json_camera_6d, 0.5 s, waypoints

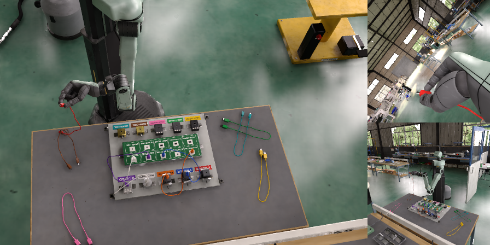R -511 -83 1645, -54 71 -44, -84 -51 21, 1, tips 21 42 149, 21 70 150, 8 54 76, -14 51 68. Base. Camera 2754, 8 -48 -87
{"arm": {"position": [-0.511, -0.083, 1.645], "rotation": [0.075, -0.484, -0.872, -0.836, -0.508, 0.209], "gripper": 0.001, "thumb": [0.021, 0.042, 0.149], "index": [0.021, 0.070, 0.150], "middle": [0.008, 0.054, 0.076], "ring": [-0.014, 0.051, 0.068]}, "base": [0.000, 0.000, 0.000]}

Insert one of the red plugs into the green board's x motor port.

{"arm": {"position": [-0.459, -0.070, 1.656], "rotation": [0.074, -0.482, -0.873, -0.837, -0.506, 0.209], "gripper": 0.000, "thumb": [0.022, 0.050, 0.147], "index": [0.022, 0.062, 0.147], "middle": [0.008, 0.054, 0.077], "ring": [-0.014, 0.051, 0.068]}, "base": [0.000, 0.000, 0.000]}
